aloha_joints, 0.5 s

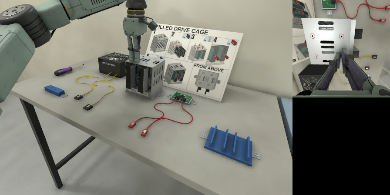R joints -36 108 75 74 76 108 53, 795 -34 164, 0 0 -100, -100 10 0, 5. Torso joints 572. Base. Camera 202 -330 368, 80 32 -51, 40 -92 4
[-0.624, 1.880, 1.315, 1.292, 1.334, 1.891, 0.923, 0.04, 0.572, 0.000, 0.000, 0.000]

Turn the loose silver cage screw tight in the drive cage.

[-0.636, 1.898, 1.340, 1.299, 1.305, 1.872, 1.307, 0.04, 0.571, 0.000, 0.000, 0.000]
